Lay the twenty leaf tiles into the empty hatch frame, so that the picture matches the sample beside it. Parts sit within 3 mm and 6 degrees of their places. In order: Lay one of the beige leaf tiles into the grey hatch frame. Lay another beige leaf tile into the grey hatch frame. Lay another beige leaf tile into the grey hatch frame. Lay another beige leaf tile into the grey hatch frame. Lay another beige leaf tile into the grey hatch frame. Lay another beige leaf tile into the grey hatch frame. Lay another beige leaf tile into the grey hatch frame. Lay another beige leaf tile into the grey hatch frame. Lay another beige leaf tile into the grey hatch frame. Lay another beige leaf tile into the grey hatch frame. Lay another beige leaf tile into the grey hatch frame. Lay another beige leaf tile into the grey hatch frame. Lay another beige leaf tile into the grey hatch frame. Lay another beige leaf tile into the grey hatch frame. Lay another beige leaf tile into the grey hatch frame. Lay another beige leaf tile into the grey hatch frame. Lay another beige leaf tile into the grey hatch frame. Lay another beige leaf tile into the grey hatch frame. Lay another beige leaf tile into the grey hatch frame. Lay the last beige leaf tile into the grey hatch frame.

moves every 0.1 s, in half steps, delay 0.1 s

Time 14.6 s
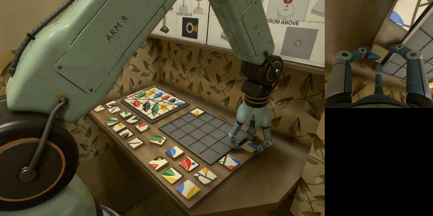C531 R559616382499600501440499580049t500470646i531517647m472516647e513487352

Rt500514496i480489493m518490493
Rt500512497
R502498500
R502490500
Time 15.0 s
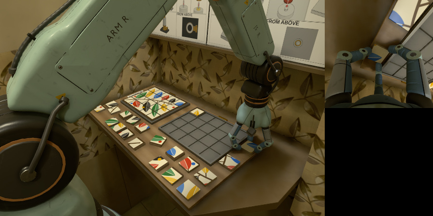C531 R559617382499600501440499580044t500473646i529516646m474515646e513487352

R498480502500504500500t500511496i482491494
R493474511500510500500
R484472527502526500500
R473474546504548500500
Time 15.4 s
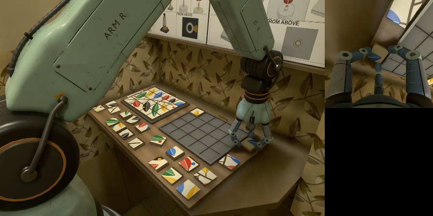C531 R558613383499600501443499582044t500472646i528515646m473514646e511485351

R462476563506564502500
R457480571506574502500
R455484575506580504500m518493494
R453488578508580505500
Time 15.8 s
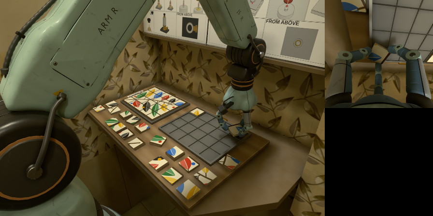C531 R551608396500600504485496599044t500472646i528515646m473514646e505482355

R451492578508580505500
R453498578508582505500
R455504573509578507500
R461508565509570507500
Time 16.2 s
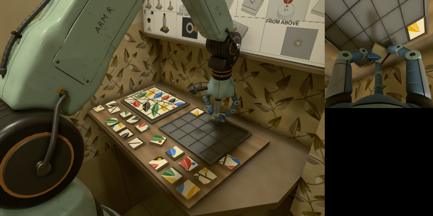C531 R539606415501600510551491585044t500472646i529515646m474514646e498483363

R470512552508556505500
R482516535506534504500
R491516519502518504500
R496512506i481492493
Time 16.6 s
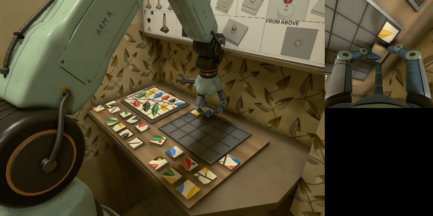C531 R533608425502599514577490563044t500472646i529515646m474514646e496485366

R500508500
R502506498
hold
R500500500
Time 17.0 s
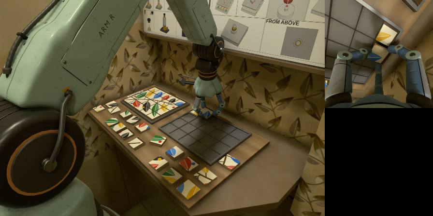C531 R533611426501599514579491561044t500473646i528515646m473514646e497487367

hold
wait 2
R500504500500502500500
R500510498
R498512498500502500500
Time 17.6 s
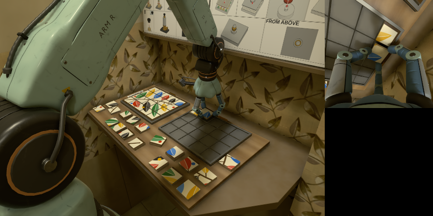C531 R533611426501599514579491560044t500473646i528515646m473514646e497487367

R500510500
R500506500
R500504500
hold
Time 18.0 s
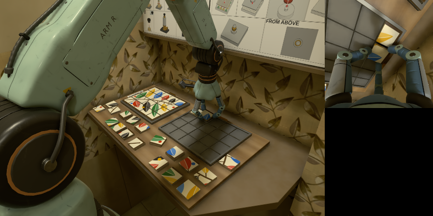C531 R533613425501599514580491559044t500473646i528515646m473514646e498488368

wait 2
Rt500506498i490496497m510496497
Rt500501500i499500500m501500500
Rt500498500i502501500m498501500
Rt500496500i503502500m497502500
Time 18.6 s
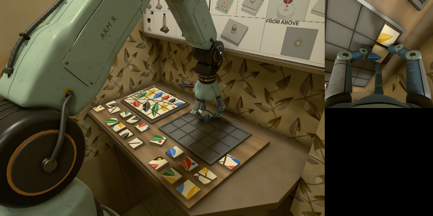C531 R533613425501599514580491559046t500472646i529516646m473515647e498488368

Rt500495500i503502500m497502500
Rt500495500i502501500
Rt500496500i500501500
Rm499501500
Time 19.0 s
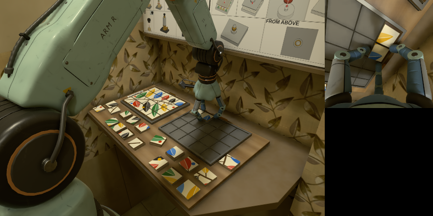C531 R533613425501599514580491559055t500466646i532518647m469517647e498488368

R500496500t500498500
R500490500
R494482498500504500500
R484476497498512502500
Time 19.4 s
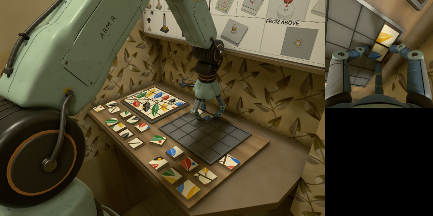C531 R533612425501599514580491559057t500464646i532519647m469518647e497488368

R464474495498528504500
R435480491496548506500
R411484490495564508500
R399486487495574508500
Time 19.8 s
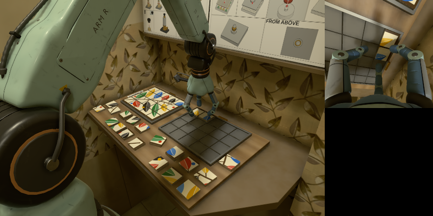C531 R525607424501599512591494541057t500464646i532519647m469518647e492482366

R393490486495580508500
R391494486495582508500
R391500486492582507500
R393504486492582507500
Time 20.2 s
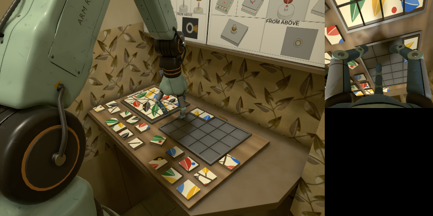C531 R501605421501600507599500483057t500464646i532519647m469518647e481475365

R397510487494580506500
R407514489494572504500
R425518489496556502500
R451520493498536502500
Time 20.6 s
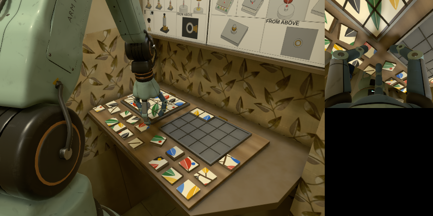C531 R479607417500600502573501432057t500464646i532519647m469518647e471474367

R478518496498520502500
R494514498
R500510500
R500506502
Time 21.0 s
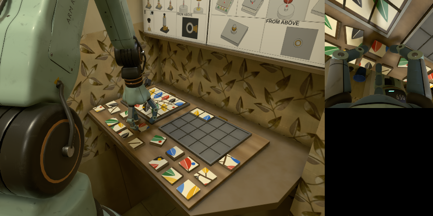C531 R472611416500600500559500419057t500464646i532519647m469518647e468475369

hold
hold
hold
R500508500
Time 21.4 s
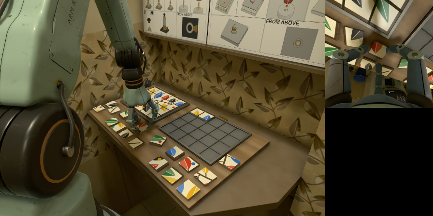C531 R472612416500600500559500420057t500464646i532519647m469518647e468476370

R500518500
R500520502
R500518500
R500514500
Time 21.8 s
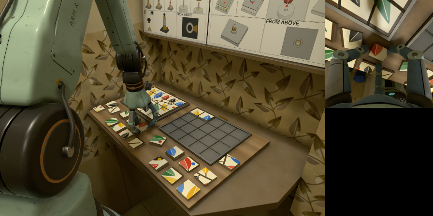C531 R472615417500600500559500420057t500464646i532519647m469518647e469478372

R500508500
R500504500
hold
Rm500501500
hold
Rt500505500i495497500m505498500
Rt500511500i490494500m510495500
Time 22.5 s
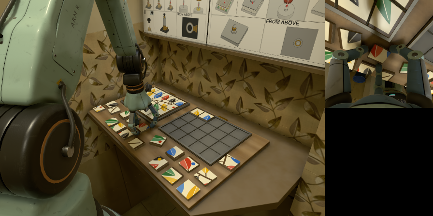C531 R472616417500600500559500420057t500464646i532519646m468518646e469479373

Rt500503500i498499500m502499500
R500504500t500502499i494496498m506497498
Rt500506497i488493495m512493495
Rt500511496i482490493m518490493
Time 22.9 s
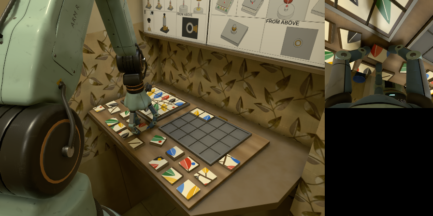C531 R472616416500600500559500420047t500470646i528516646m472516646e469479373

R500500500i483491494
R500492500
R500482500m516493495
R506476500500492500500
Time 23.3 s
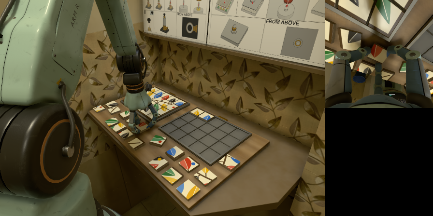C531 R472615417500600500559500420045t500471645i528515646m472514646e469478372

R516474499500480500500i484493495
R532476500500458498500
R548482501502436498500
R560484500502420498500
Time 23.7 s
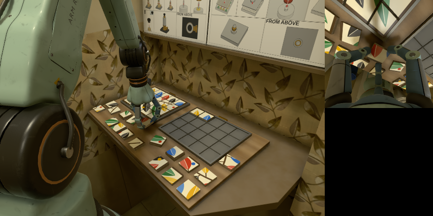C531 R477610417500600501577500436045t500471645i528515646m472514646e470475369

R566484499502412498500
R568486499502408496500
R568488499502410496500
R566490499502410496500
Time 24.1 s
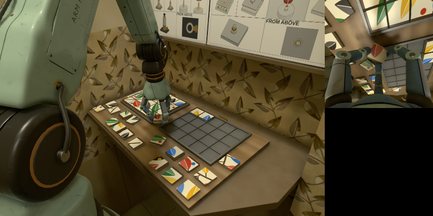C531 R492607416501600503600499497045t500471645i528515646m472514646e476474366

R566492499502408494500
R568494499500408494500
R568496499500408494500
R568498499502408494500
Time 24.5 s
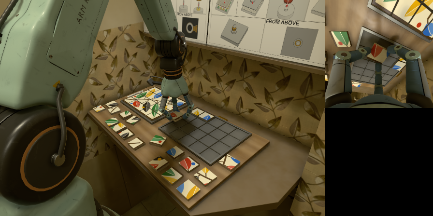C531 R507605417502600505579496562045t500471645i528515646m472514646e482475364

R568500499501408492500
R566502499499408492500
R566504499499408492500
R568508499499408490500
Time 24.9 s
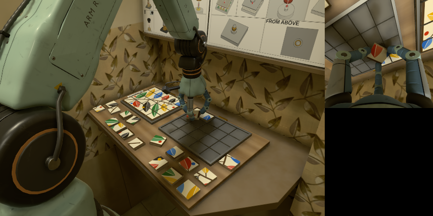C531 R522605417502600507520493598045t500471645i528515646m472514646e489478363

R568508499499410490500
R562510500499416492500m517494494
R554512498499426492500
R536514499500448494500
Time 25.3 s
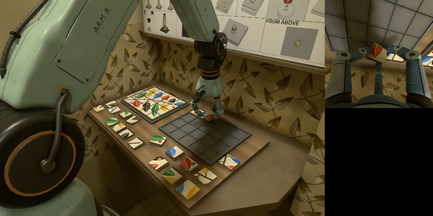C531 R536608416503600509456493590045t500471645i528515646m473515646e496482363

R520514501500470496500i483494494
R510512499
R502508500502498498500
R498506500
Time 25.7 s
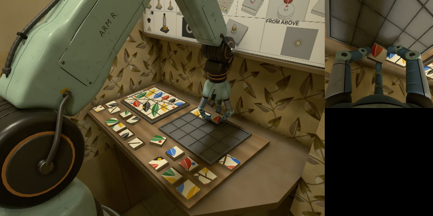C531 R540610417504599510439495579045t500471645i528515646m473515646e500486364

R498504500
R500502500
hold
hold
R500504500498498500500
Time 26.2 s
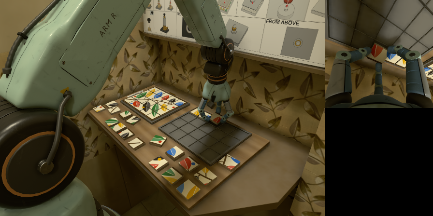C531 R540611416504599510439494579045t500471645i528515646m473515646e500486364

R500510500
R500512498
R500510498
R500508500
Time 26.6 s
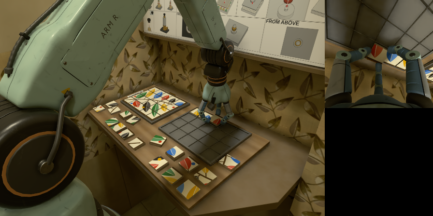C531 R540613416504600509438495579045t500471645i528515646m473515646e500487365

hold
R500502500
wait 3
Rt500504499i491497498m509497498
Rt500499500i499500500m501500500
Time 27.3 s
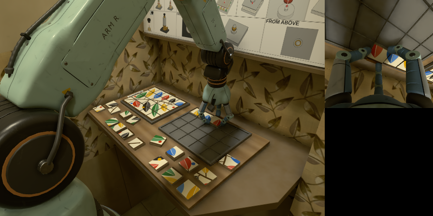C531 R540614416504599509438495579045t500471645i528515646m473515646e501488365

Rt500498500i502501500m498501500
Rt500496500i503502500m497502500
hold
hold
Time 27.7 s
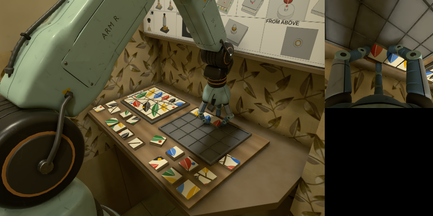C531 R540614416504599509438495579050t500469645i530516647m470516646e501488365

Rt500498501
Rt500498501m499501500
R500496500t500498501i500501500
R500488500t500498500
R494480498
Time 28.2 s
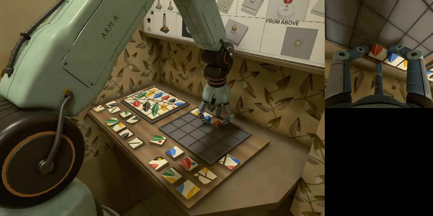C531 R540613416504599509438495579056t500464646i531518647m468518646e500487365

R484476499t500499500
R458476497498500500500
R427480495496500502500
R401482493496502502500
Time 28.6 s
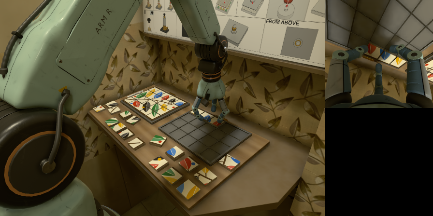C531 R534608416504600508438496579057t500463646i531518647m468518646e497483363

R385484492496502502500
R379486491496500502500
R375490491496500502500
R377494491496500502500
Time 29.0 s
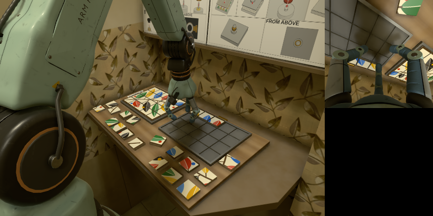C531 R505605413503600506439497579057t500463646i531518647m468518646e482473362

R377500491496500504500
R377504491494500504500
R377508491
R383512492496500504500
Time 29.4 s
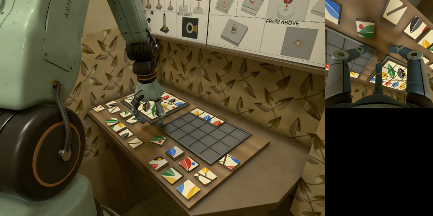C531 R478606411502600502439499579057t500463646i531518647m468518646e470470363

R393516492496500504500
R417520494
R448522496498500502500
R474520498
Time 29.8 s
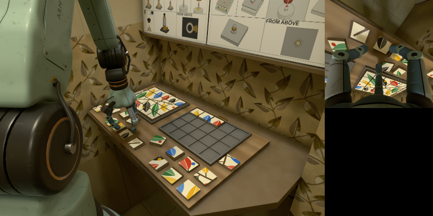C531 R460609409501600501439500580057t500463646i531518647m468518646e463471365

R490514501
R498510500
R502506500
hold
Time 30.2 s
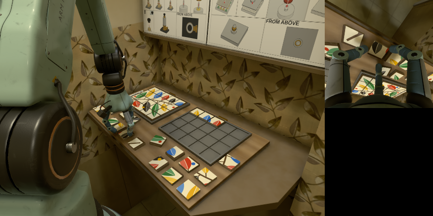C531 R458612409500600500439500580057t500463646i531518647m468518646e461473368

hold
R500500500
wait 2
R500508500
R500516500
